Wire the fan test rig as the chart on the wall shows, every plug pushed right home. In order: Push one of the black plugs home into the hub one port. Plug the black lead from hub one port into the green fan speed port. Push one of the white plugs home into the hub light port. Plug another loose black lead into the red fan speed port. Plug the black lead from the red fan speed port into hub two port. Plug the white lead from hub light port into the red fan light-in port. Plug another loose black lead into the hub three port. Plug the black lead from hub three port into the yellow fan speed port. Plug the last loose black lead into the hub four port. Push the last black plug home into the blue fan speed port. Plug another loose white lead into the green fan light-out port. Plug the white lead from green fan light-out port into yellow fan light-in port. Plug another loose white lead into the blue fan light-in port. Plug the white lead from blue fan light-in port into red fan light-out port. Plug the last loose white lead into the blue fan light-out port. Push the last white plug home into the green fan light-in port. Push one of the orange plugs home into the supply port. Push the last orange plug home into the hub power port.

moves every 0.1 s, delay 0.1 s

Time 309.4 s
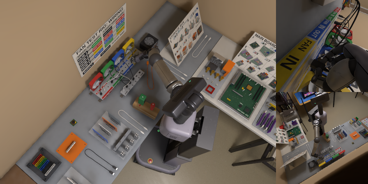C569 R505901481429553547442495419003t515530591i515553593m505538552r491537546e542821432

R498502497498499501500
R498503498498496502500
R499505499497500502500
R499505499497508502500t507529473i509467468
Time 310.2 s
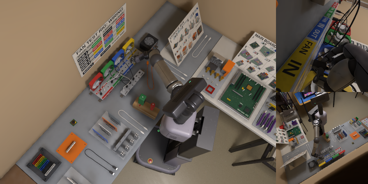C569 R505902481429552547439488422002t513532589i514555593m505538552r491537546e544824432

R499504498499500500500
R499504497
hold
hold
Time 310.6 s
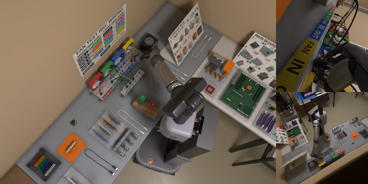C569 R505902481427552544442487419002t513532589i514555593m505538552r491537546e545826433

hold
R499501498t507525479i509467472m500500501r500499501
R500499498t504514490i505477485m500499504r500498504
Rt502498500i501494496m500498507r500498507
R500499499500500499500t502491503i500502499m500500505r500500506
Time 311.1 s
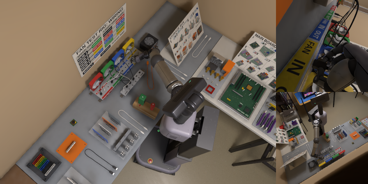C569 R505903481427552544442487419002t513531589i514554593m505537554r492536548e545826433

R500496499498500493500t502491503i500503499m500500505r500499506
R499492498496499485500t501492501i499504499m500501504r500499505
R498489498494499480500t500497499i500502499m500500503r500499504
R497488498494499477500t500501499i500501500
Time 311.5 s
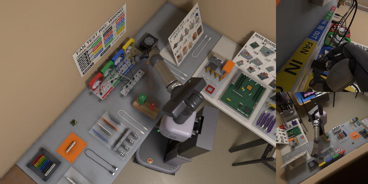C569 R505902481429556543442488420011t515523591i514556592m505536560r492534555e543823432

R497489498494500477500i500499501r500500501
R498491499494500478500
R499493499496500484500i500499500
Rr500500499
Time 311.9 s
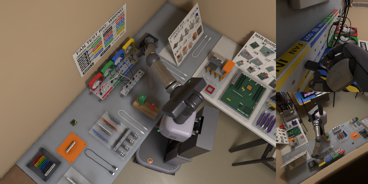C569 R505899480448577536440497420011t515523590i514556592m505537562r492534557e536816429

hold
R500499499t500503500i501496500
Rt500504500i501495500r500500499
Rt500504500
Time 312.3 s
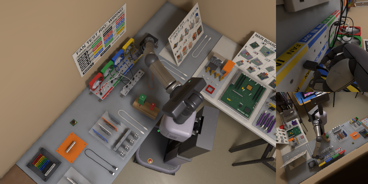C569 R505899480454582534440500420010t515523591i515555592m505537562r492534557e535815428

Rt500503500i500495500
Ri500495500
Rt500502500
hold
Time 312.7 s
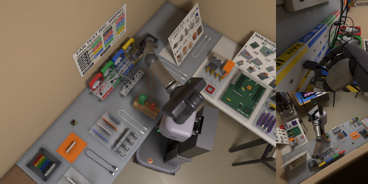C569 R505899480454582534440500420003t515528591i515549592m505537562r492534556e535815428

Rt500503500
Rt500499500
Rt500502498i501496498m500500499r500500499
Rt500505497i501493497m500500497r500500497
R500501499t501508496i502492496
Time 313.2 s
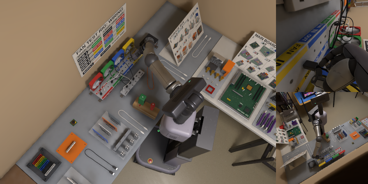C569 R505899480454582534440500420000t515529590i516547592m505537562r492534556e535815428

R501504499499500501500i501493496m500500497r500500497
R501506499498500501500m500500497r500500498
R501508500498500501500r500500498
R501509500498500501500i501493497m500500497r500500498
